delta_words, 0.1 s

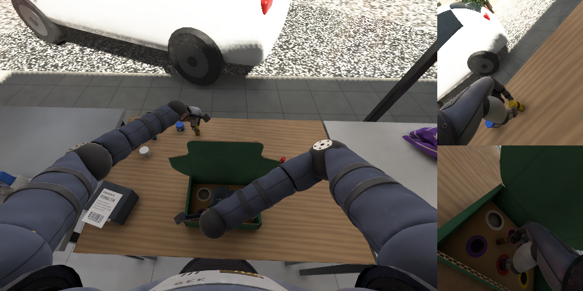R 12 683 220, 18 98 0, 3 0 100, 21, tips 16 22 124, 16 71 125, 6 45 63, -11 43 56, -22 42 51. L -101 652 572, 0 100 0, -29 0 -96, 6, tips 15 -32 124, 15 -62 126, 6 -44 74, -10 -40 66, -22 -39 60. Base. Head 0 54. Camera 705, 0 81 58, 100 0 0

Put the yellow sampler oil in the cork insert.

R down 1 close 16t501518495i502483495m500500500r500500500l501500500 L up 1 close 6t501486496i502513496m500500497r500500498l501500497 B500500500 E500499
